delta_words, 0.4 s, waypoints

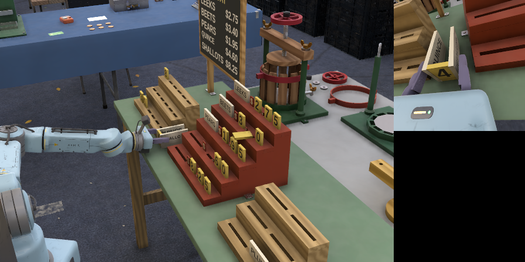R -137 853 1499, 92 17 36, 36 1 -93, 60. Base. Camera 893, -1 48 88, 100 3 0

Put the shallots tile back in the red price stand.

R right 3 up 52 tipnear 3 tipleft 6 B500500500
